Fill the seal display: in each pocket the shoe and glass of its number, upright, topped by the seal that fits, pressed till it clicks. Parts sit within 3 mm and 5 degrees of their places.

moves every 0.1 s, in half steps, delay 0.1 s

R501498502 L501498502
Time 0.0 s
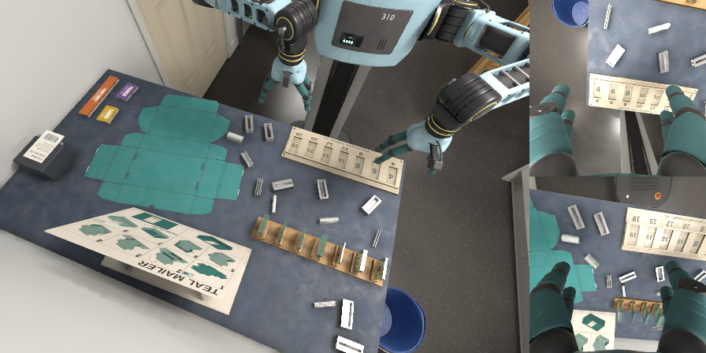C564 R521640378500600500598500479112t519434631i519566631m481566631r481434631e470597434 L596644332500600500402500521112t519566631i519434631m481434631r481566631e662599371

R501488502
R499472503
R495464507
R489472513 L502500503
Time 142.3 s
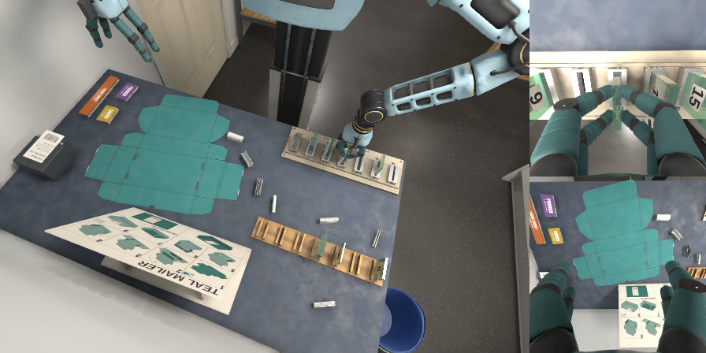C564 R423607388500600500594500465112t519434631i519566631m481566631r481434631e404565461 L578688366500600500407500536004t519509630i519489630m481490631r481510631e635583360

hold
L501502502t500488495i500520489m500522488r500480489
Lt500496498i500507497m500508497r500493497
Lt500501500i500499500m500499500r500501500
Lt500503500i500497500m500497500r500503500
Lt500505500i500495500m500495500r500505500
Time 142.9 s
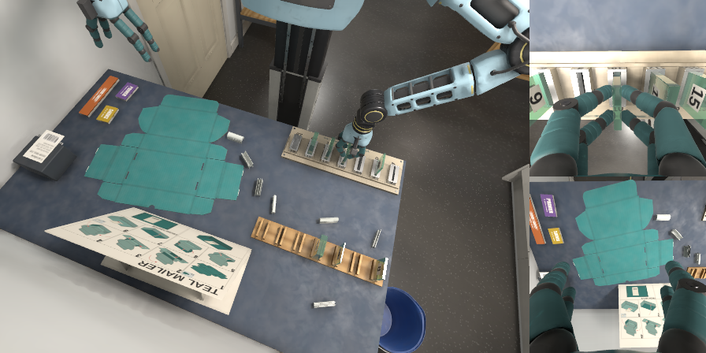C564 R423607388500600500594500465112t519434631i519566631m481566631r481434631e404565461 L578688366500600500407500536006t519510631i519488630m481489631r481511631e635583360

Lt500508500i500492500m500493500r500507500
Li500495500
Li500498500r500503500
L501496502m500499500
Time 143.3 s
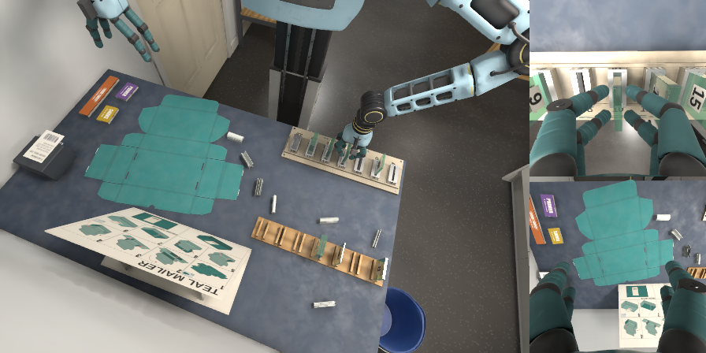C564 R423607388500600500594500465112t519434631i519566631m481566631r481434631e404565461 L578689366500600500407500536020t519517631i519481630m481483631r481517631e635583360

L500480500
L500462496t500506500i500494501m500494500r500507500
L495456482
L486462464
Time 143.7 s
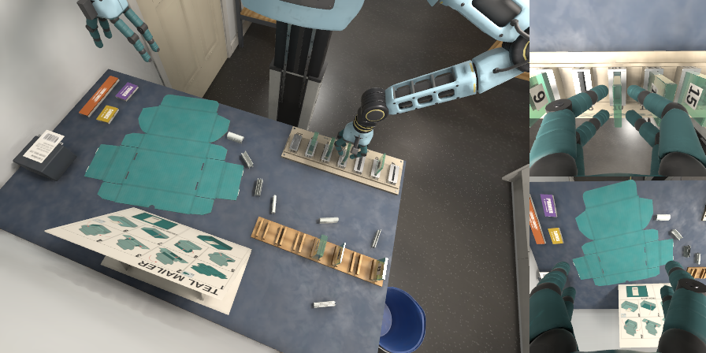C564 R423607388500600500594500465112t519434631i519566631m481566631r481434631e404565461 L578686365500600500407500537023t519520631i519480631m481480631r481519631e636581361

L476474433
L465484407i500499500
L459490388m500499500
L455492381
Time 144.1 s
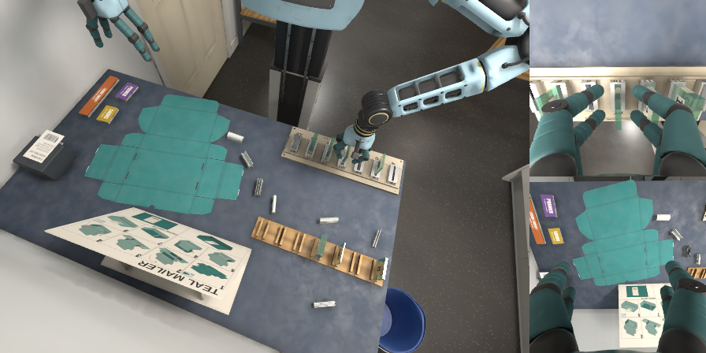C564 R423607389500600500594500465112t519434631i519566631m481566631r481434631e404565461 L574681356500600500407500537033t519525631i519475631m481476631r481525631e635580360

L454492376e450502446
L455492378498498501500
L455490378
L455490378
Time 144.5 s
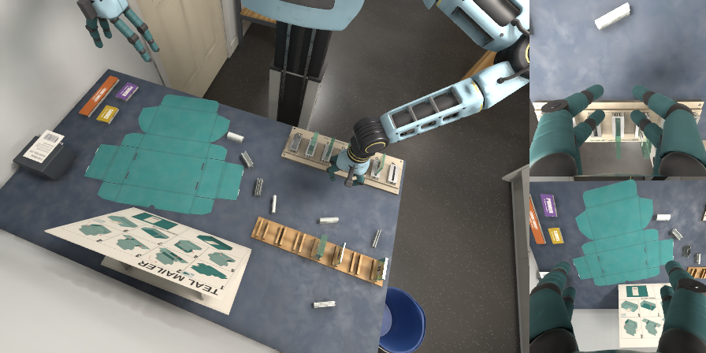C564 R423607388500600500594500465112t519434631i519566631m481566631r481434631e405565462 L566680332500600501407500536033t519525631i519475631m481475631r481525631e624581348

L454490376
L454492376
L454492376
L455492378
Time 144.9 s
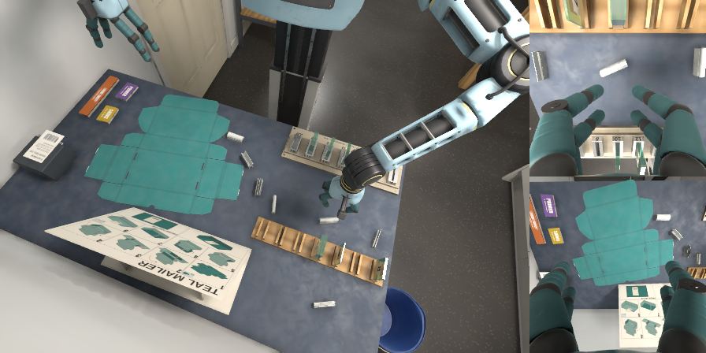C564 R423607388500600500594500465112t519434631i519566631m481566631r481434631e404565462 L558678313500600501407500536033t519525631i519475631m481475631r481525631e616583343

L458492386
L463496399
L473506425
L484516452
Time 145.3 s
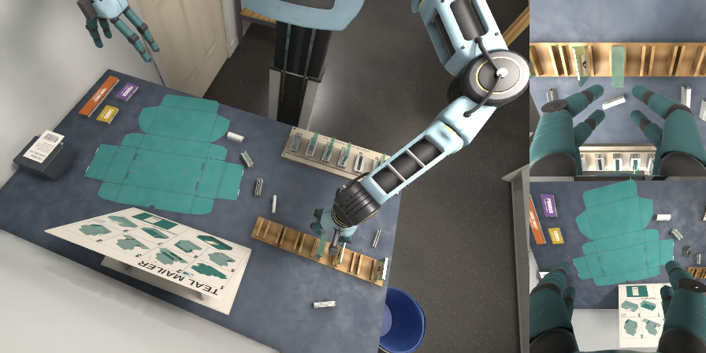C564 R423607388500600500594500465112t519434631i519566631m481566631r481434631e405565462 L551677293500600501407499536033t519525631i519475631m481475631r481525631e601586337

L493516476
hold
hold
hold
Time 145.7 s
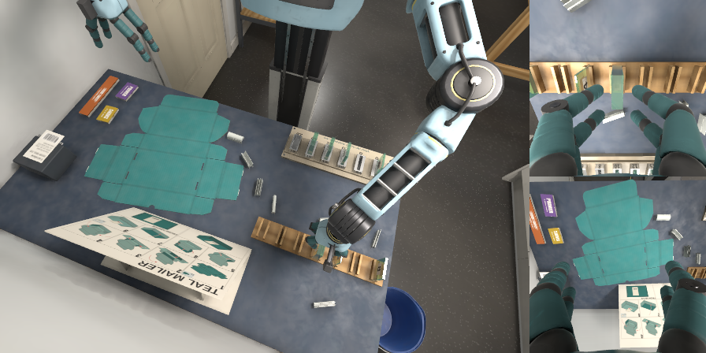C564 R422607388500600500594500465112t519434631i519566631m481566631r481434631e405565462 L548680286500600501407500536033t519525631i519475631m481475631r481525631e594588336

L503512501500498500500
L503524501500496500500
L502540503
L502546503
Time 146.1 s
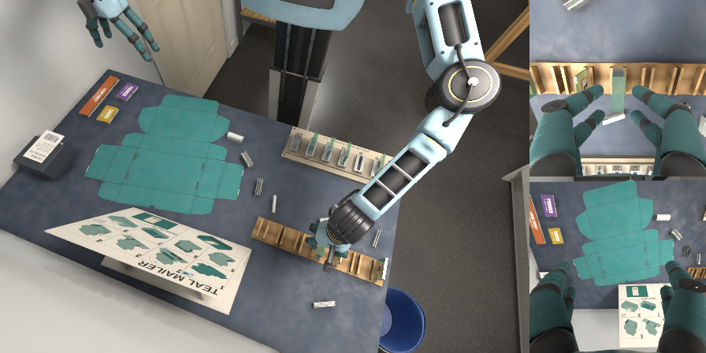C564 R423607388500600500594500465112t519434631i519566631m481566631r481434631e405565462 L548681286500600500406500535033t519525631i519475631m481475631r481525631e593589336

L502544503498498501500
L502534503
L502520503
hold
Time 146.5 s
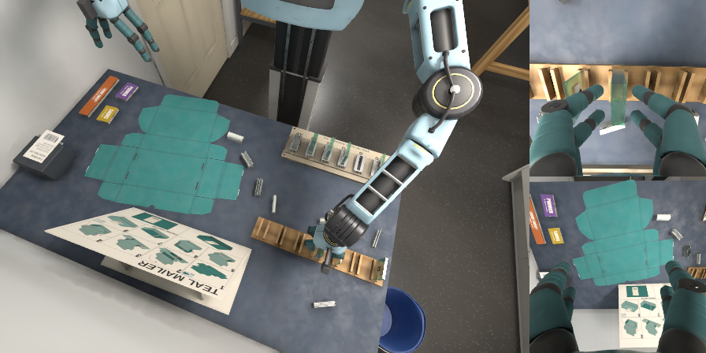C564 R423607388500600500594500465112t519434631i519566631m481566631r481434631e405565462 L548689286500600500406500533033t519525631i519475631m481475631r481525631e590593337

hold
Lt500496500i500506500m500505500r500495500
hold
Lt500496500m500506500
